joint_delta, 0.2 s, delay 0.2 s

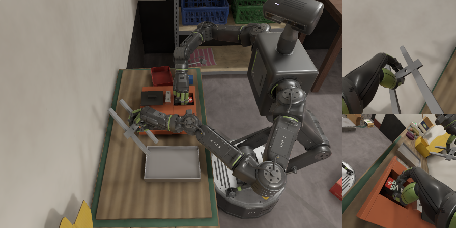R joints 70 42 -72 110 93 -60 -28, 418 -46 77, 5 7 -100, 3 100 7, 30, tips 15 25 124, 23 69 125, 7 69 125, -10 40 59, -21 39 54. L joints 73 64 -68 111 23 -33 38, 616 250 244, 76 4 -65, -58 50 -65, 19, tips 15 -30 124, 24 -64 125, 6 -64 125, -10 -43 56, -22 -42 51. Torso joints 350. Base. Camera 476 880 1012, 1 -66 -75, -100 2 -3

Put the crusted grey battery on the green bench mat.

R531499521507525472519485t504539482i498480493m499481491r500502497l500501498 L500501500502500499501485t501480494i499509498m500509496r500500500l501500501 B500500500
